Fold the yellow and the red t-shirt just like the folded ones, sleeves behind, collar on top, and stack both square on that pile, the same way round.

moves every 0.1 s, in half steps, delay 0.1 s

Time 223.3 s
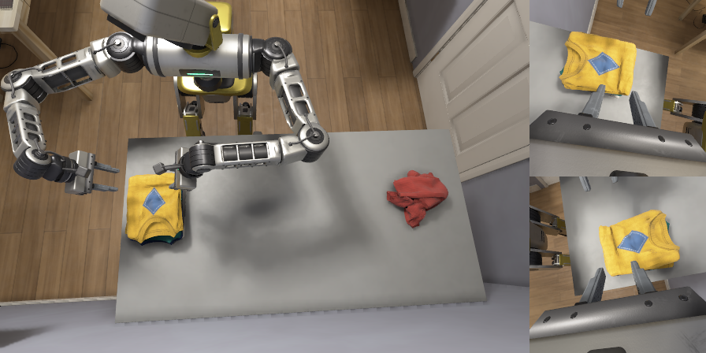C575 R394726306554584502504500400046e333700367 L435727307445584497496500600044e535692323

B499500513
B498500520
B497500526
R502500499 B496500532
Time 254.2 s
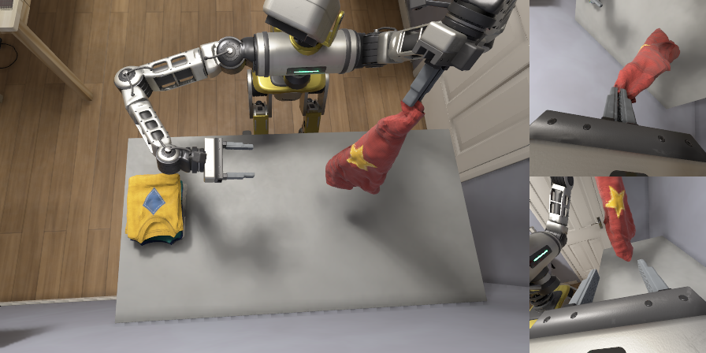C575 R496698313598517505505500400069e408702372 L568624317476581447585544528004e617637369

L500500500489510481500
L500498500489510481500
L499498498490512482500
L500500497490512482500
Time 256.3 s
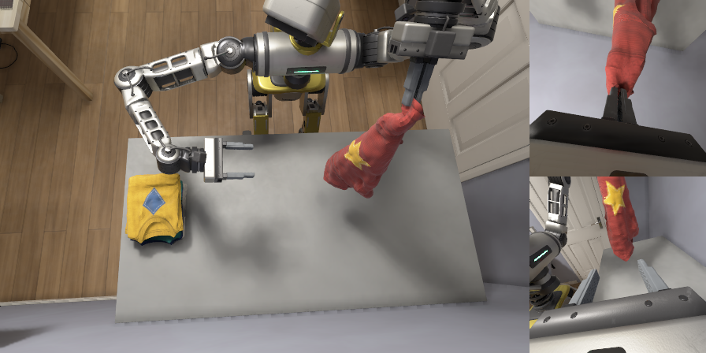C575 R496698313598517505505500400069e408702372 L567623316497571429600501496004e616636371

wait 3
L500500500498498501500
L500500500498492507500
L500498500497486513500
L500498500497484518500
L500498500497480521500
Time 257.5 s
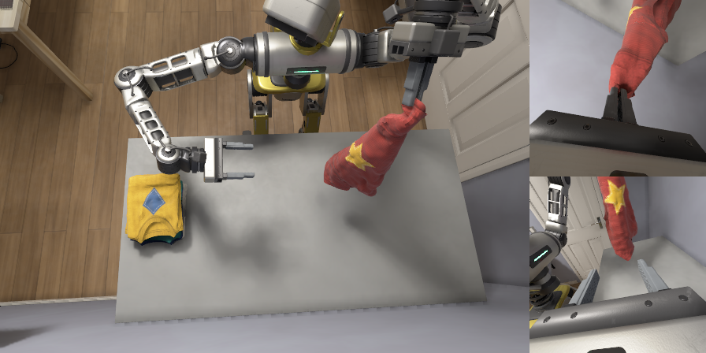C575 R496698313598517505505500400069e408702372 L567623316498567426595524519004e618636373

L502498499496474527500
L500498497497474524500
L500498500497476524500
L500498500495476525500e503496510
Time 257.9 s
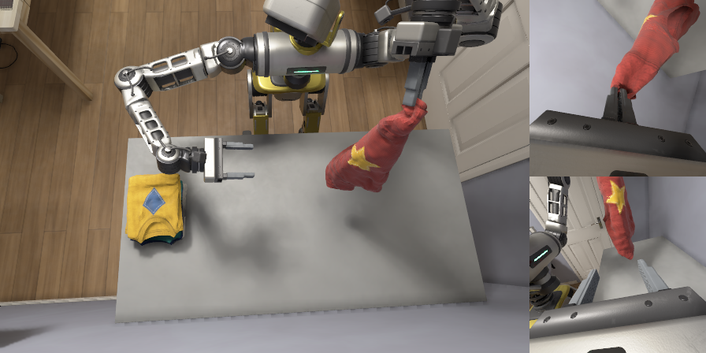C575 R496698313598517505505500400069e408702372 L567623315499565424584542535004e618636373

L503498500496474527500
L502498499498474525500
L500500500497476524500
L500500500495476525500
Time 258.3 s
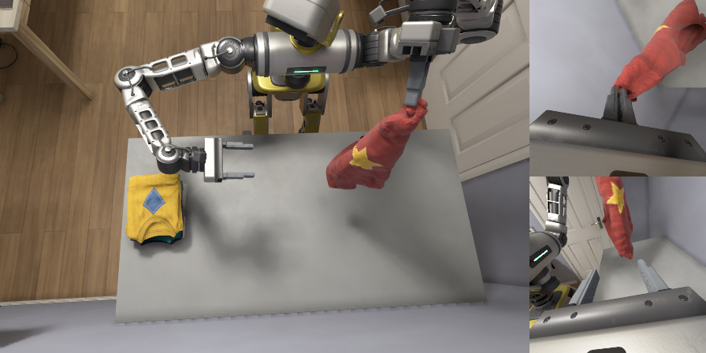C575 R496698313598517505505500400069e408702372 L568622315501563423566557548004e618635375

L503498500496474527500
L502498499496476527500
L499500498496478527500
L500500500495478528500
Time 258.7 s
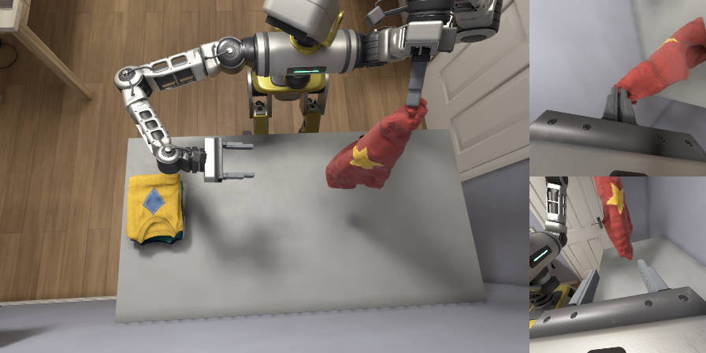C575 R496698313598517505505500400069e408702372 L568622315503561421545570556004e618635375

R500500500 L500498500496480529500
L500498500496480529500
L500500500496480529500
L500500500495480528500
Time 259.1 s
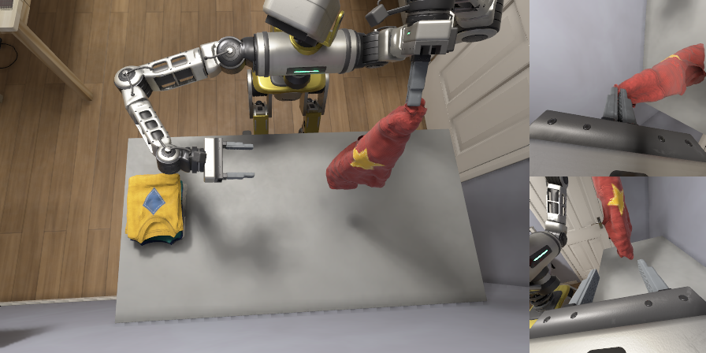C575 R496698313598517505505500400069e408702372 L568622315503560420520578559004e620635376

L500498500495480528500
L500498500496478529500
L500500500496478529500
L500500500495480528500e505498509
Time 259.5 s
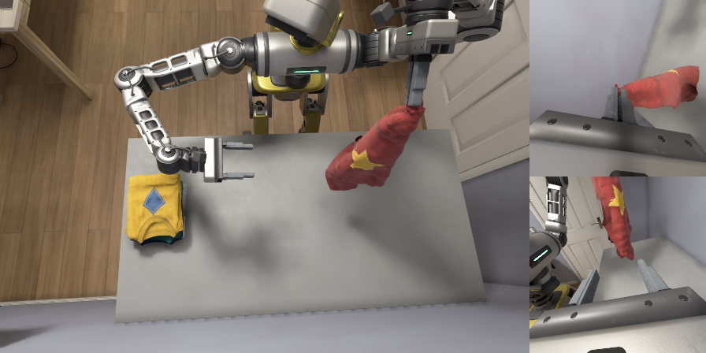C575 R496698313598517505505500400069e408702372 L568622315503558418493582557004e620635376

L500498500493480529500
L500498500495480531500
L500500497496480529500
L500500497495480528500
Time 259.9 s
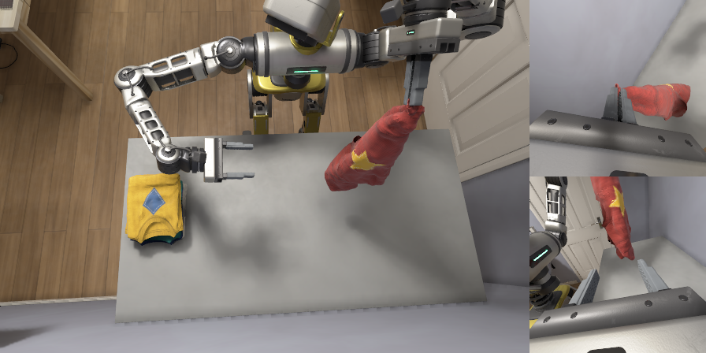C575 R496698313598517505505500400069e408702372 L568622315503555416468580551004e621635378

L500498500495480528500
L500498503496480529500
L500498500497480531500
L500500500497482531500
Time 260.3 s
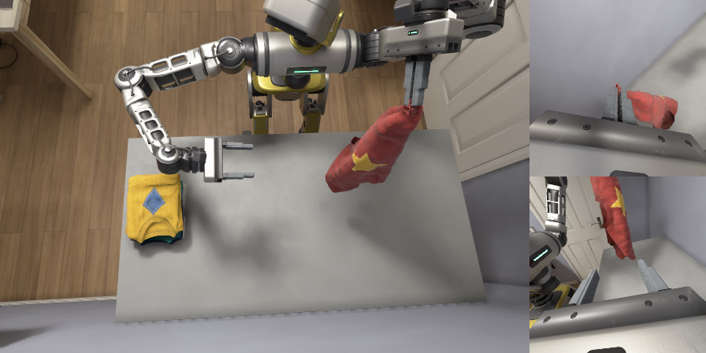C575 R496698313598517505505500400069e408702372 L568622315504553415444572542004e621635378

L500500500496482529500
L500500500496482529500
L500498500496482532500
L500498500496482532500
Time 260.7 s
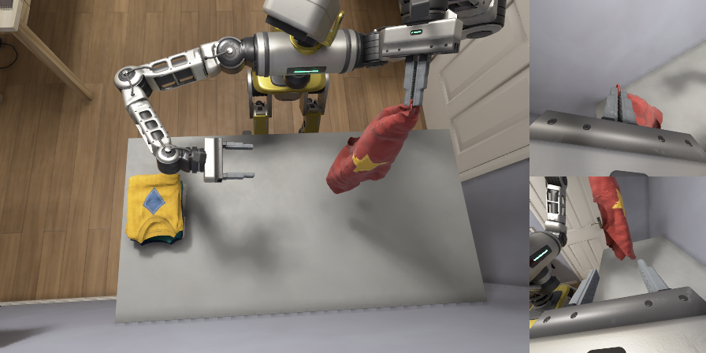C575 R496698313598517505505500400069e408702372 L568621315503552414425558532004e622635378

L500498500496482529500
L500500500496482529500e502498509
L499500498497482531500
L500500500496482532500
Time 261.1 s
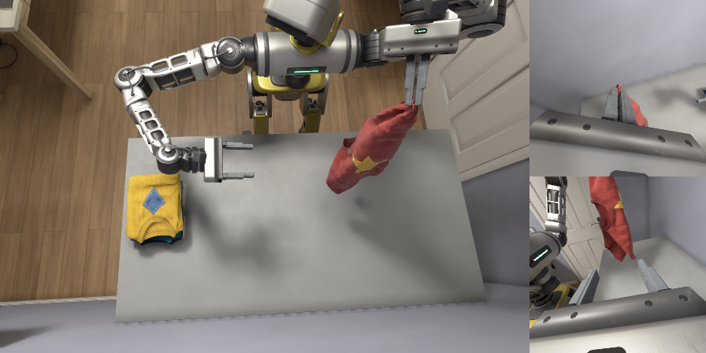C575 R496698313598517505505500400069e408702372 L568621314503550413410539519004e623635380

L500500500497482531500
L500498500496482529500
L500498500496482529500
L500500500496484527500
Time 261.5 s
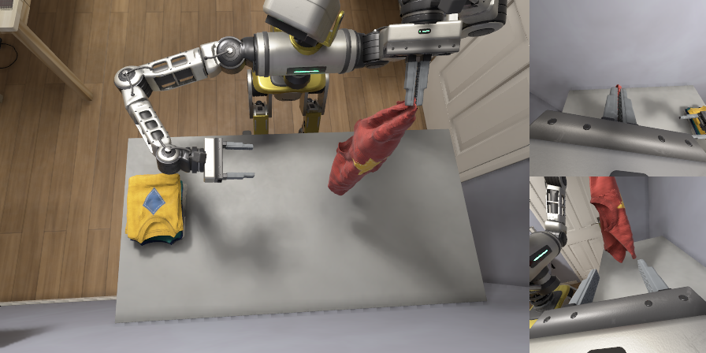C575 R496698313598517505505500400069e408702372 L568621314504548413402518506004e623635380

L500500500497486524500
L500498500498490520500
L500498500499494514500
hold
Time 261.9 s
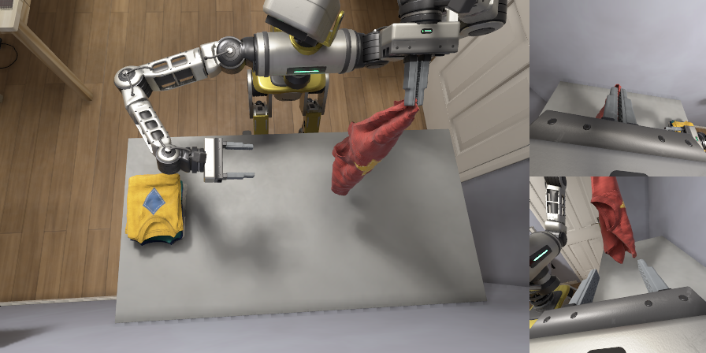C575 R496698313598517505505500400069e408702372 L568621314504547412400502497004e623635380

L500500500498498501500
hold
hold
hold
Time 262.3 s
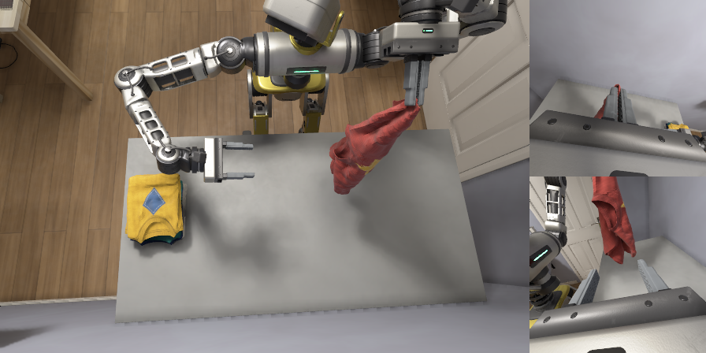C575 R496698313598517505505500400069e408702372 L568621314504547412400500496004e623635380

hold
hold
hold
hold
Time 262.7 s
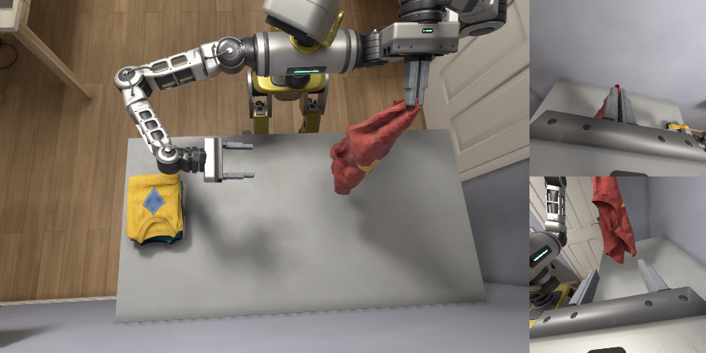C575 R496698313598517505505500400069e408702372 L568621314504547412400500496004e623635380

hold
hold
hold
hold
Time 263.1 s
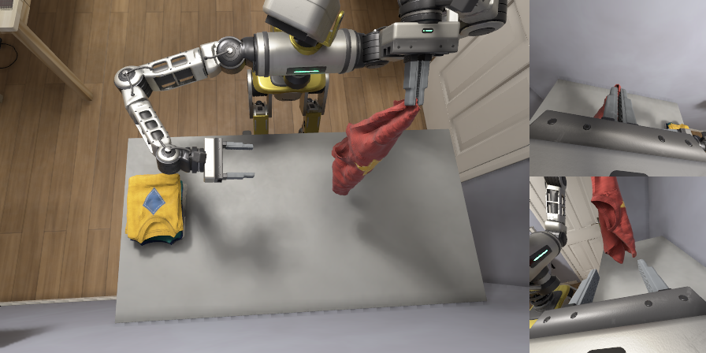C575 R496698313598517505505500400069e408702372 L568621314504547412400500496004e623635380

hold
hold
hold
R508504501500502500500
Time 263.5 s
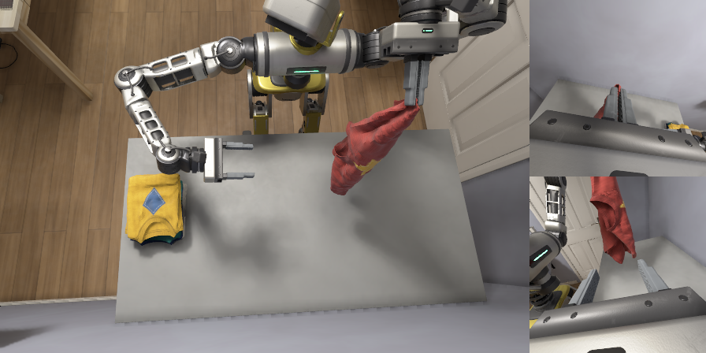C575 R496698313598517505505500400069e408702372 L568621314504547412400500496004e623635380

R518510503499504498500
R531516505500506497500
R542520506500510494496
R554524505500512494500
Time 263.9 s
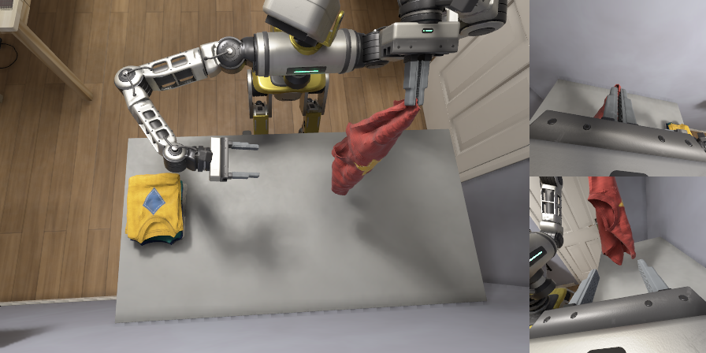C575 R503701313599515500500500400065e408703373 L568621314504547412400500496004e623635380

R558524504499514496500
R561524504499514496500
R561522504499514493496
R561520501499514493500
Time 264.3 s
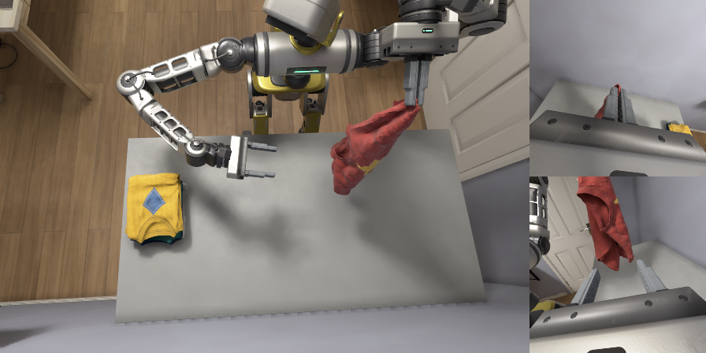C575 R515706314599511490490500401061e409706370 L568621314504547412400500496004e623635380

R560518499499514493500e514510470
R560518499500514494500e517508465
R560516497499512496496
R562514493499510496500
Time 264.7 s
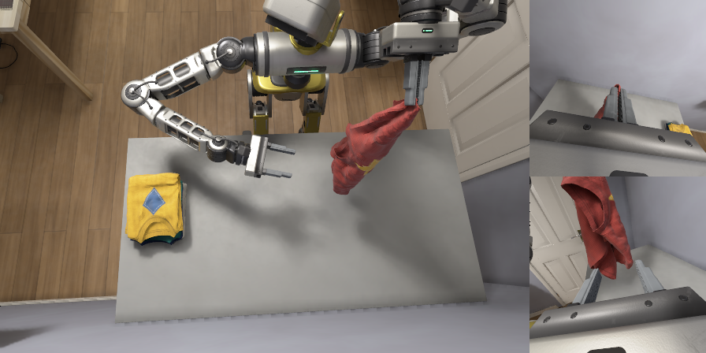C575 R528710314598507480480500402057e413709362 L568621314504547412400500496004e623635380

R562512487499508496500
R555510485500508497500
R547508484499506498500
R535506486499504498500
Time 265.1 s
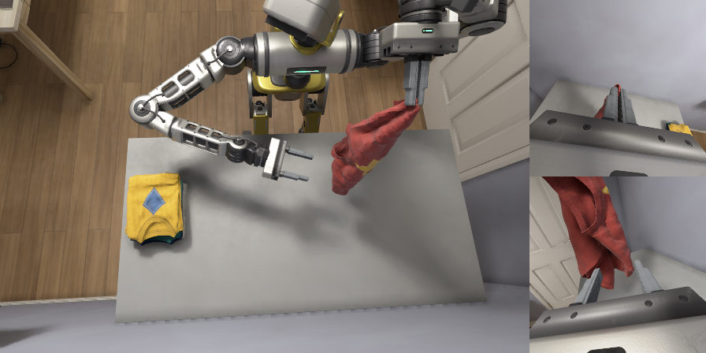C575 R540712311597504475475500403057e420708351 L568621314504547412400500496004e623635380

R525504489500504500497
R512502493
hold
hold
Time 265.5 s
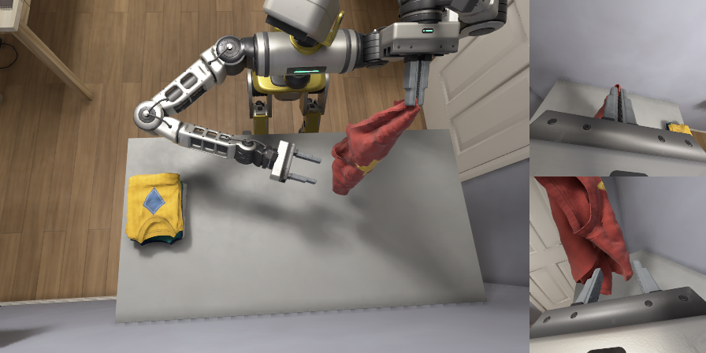C575 R544712309596504473473500404054e423706347 L568621314504547412400500496004e623635380

hold
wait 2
R504500499
R513500497
R520500493
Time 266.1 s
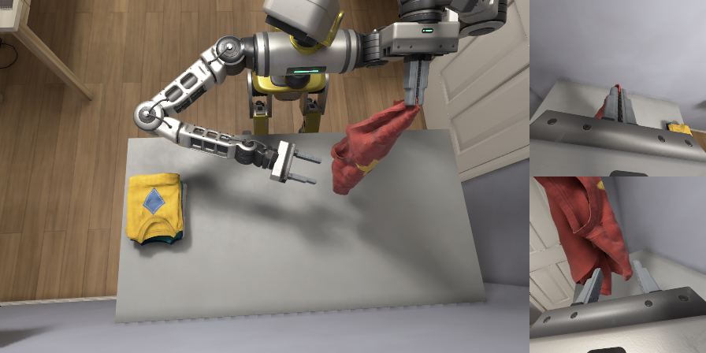C575 R545712309596504474474500404054e423705346 L568621314504547412400500496004e623635380

R526500491500500497500
R531502490
R535502489
R537500488
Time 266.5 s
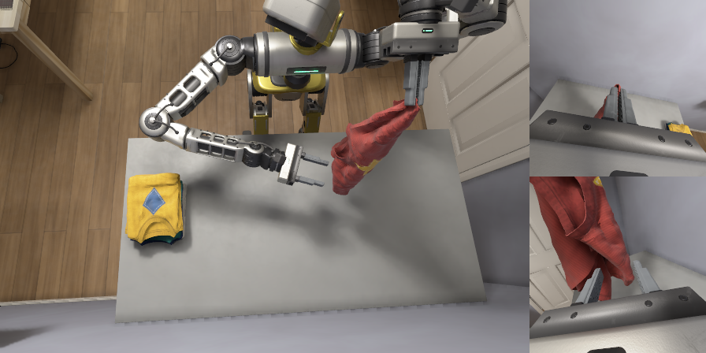C575 R551712307596503474474500404054e429705340 L568621314504547412400500496004e623635380

R535500489
R532500489
R529502491
R520500493
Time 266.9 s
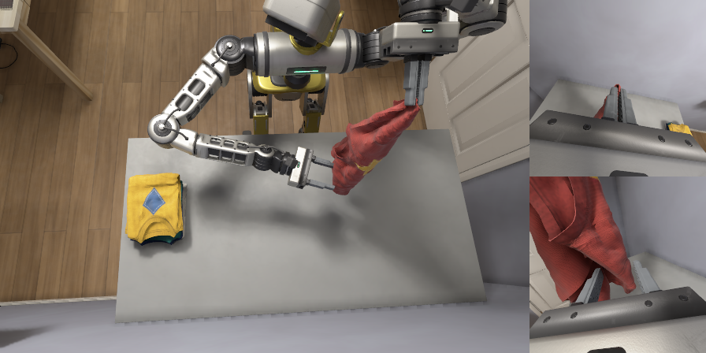C575 R559713305596503474474500404054e435703335 L568621314504547412400500496004e623635380

R515500496
hold
hold
hold
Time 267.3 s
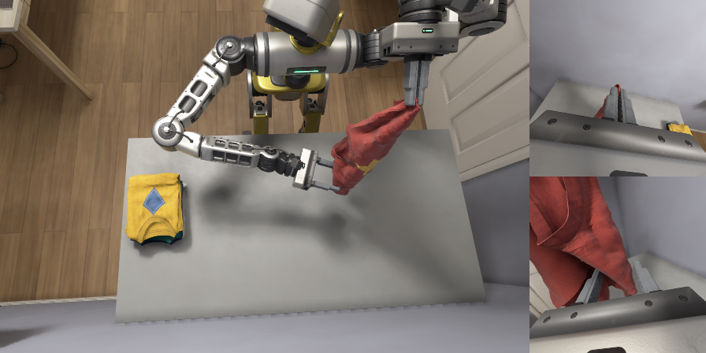C575 R560713304596503474474500404054e437703334 L568621314504547412400500496004e623635380

R500500500500500500486
R500500500
hold
hold
R500500500500500500485
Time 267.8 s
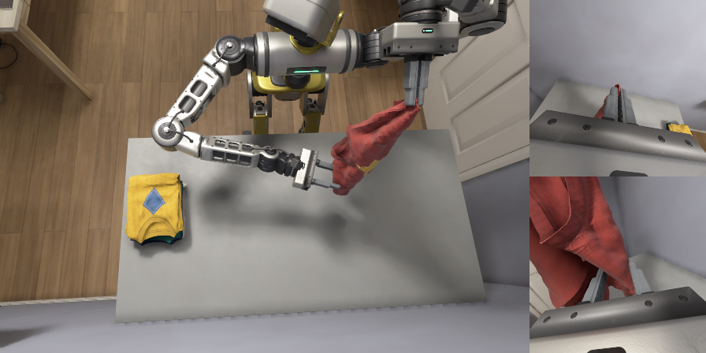C575 R560713304596503474474500404040e437703334 L568621314504547412400500496004e623635380

hold
hold
hold
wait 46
R500500500500500500490
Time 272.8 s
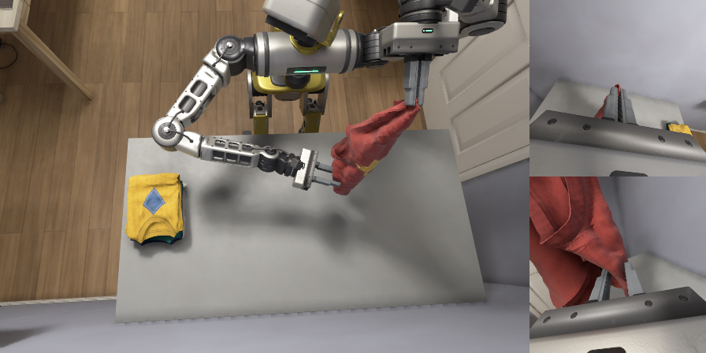C575 R560713304596503474474500404025e437703334 L568621314504547412400500496004e623635380

R500500500500500500490
R500500500500500500495
hold
hold
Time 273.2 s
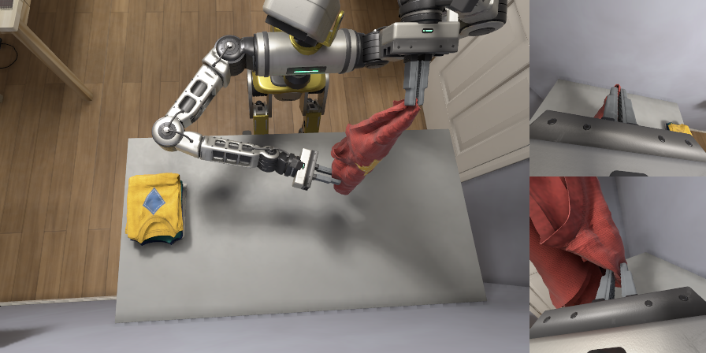C575 R560713304596503474474500404010e437703334 L568621314504547412400500496004e623635380

hold
R500500500500500500495
R500500500500500500495
hold
hold
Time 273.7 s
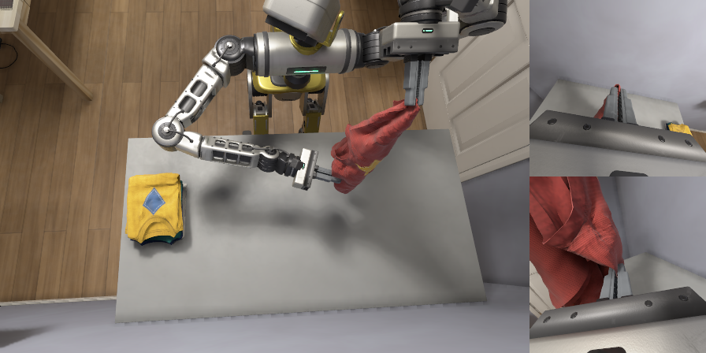C575 R560713304596503474474500404003e437703334 L568621314504547412400500496004e623635380

hold
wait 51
R490498501500500503500 L503504500501500502500
R479494502501500507500 L508510501503500500500
R466490503505498512500 L514516501
